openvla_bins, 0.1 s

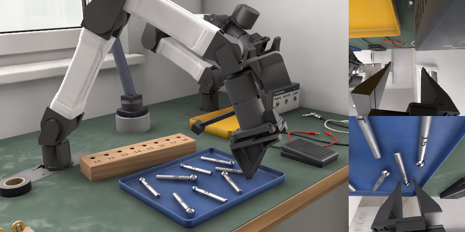R 156 113 819, 36 93 10, 44 -27 86, 32. L 288 -110 1185, 58 65 -50, 81 -38 45, 75. Camera 357, -3 -96 -28

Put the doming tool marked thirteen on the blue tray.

127 128 128 128 128 129 109 128 128 128 128 128 128 255
